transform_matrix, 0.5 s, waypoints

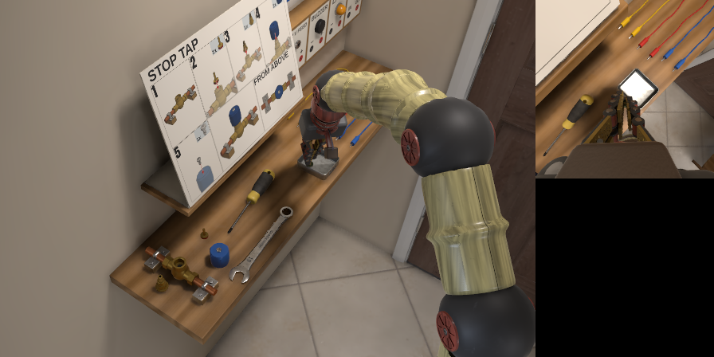R 444 -562 83, 19 -27 -94, -82 -57 0, 4. Camera 206 371 1040, 23 -63 -74, -93 -37 3
matrix: 0.533 -0.824 0.192 0.444 -0.778 -0.566 -0.273 -0.562 0.333 -0.004 -0.943 0.083; gripper: 0.004

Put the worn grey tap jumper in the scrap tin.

matrix: 0.515 -0.837 0.186 0.429 -0.787 -0.547 -0.284 -0.609 0.340 0.000 -0.941 0.082; gripper: 0.000
